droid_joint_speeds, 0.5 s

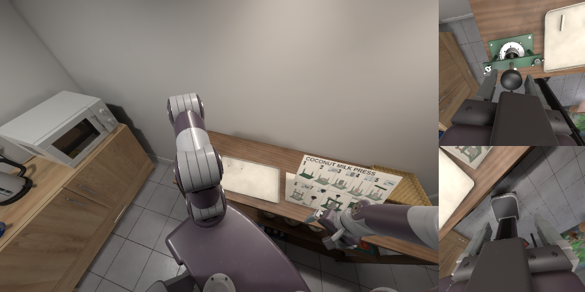R joints -11 18 -2 141 0 23 11, 321 -139 264, 0 0 -100, 0 -100 0, 94. L joints 63 7 60 73 0 40 -53, 234 527 211, 0 0 -100, 17 -99 0, 60. Torso joints 827. Base. Head 47 52. Camera -8 57 876, 42 45 -79, 73 -68 0

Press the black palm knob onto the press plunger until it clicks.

[0.00, 0.00, 0.00, 0.00, 0.00, 0.00, 0.00, 0.00, 0.04, -0.18, -0.08, 0.10, 0.00, 0.16, -0.04, 0.25, 0.000, 0.000, 0.000, 0.000, 0.00, 0.00]
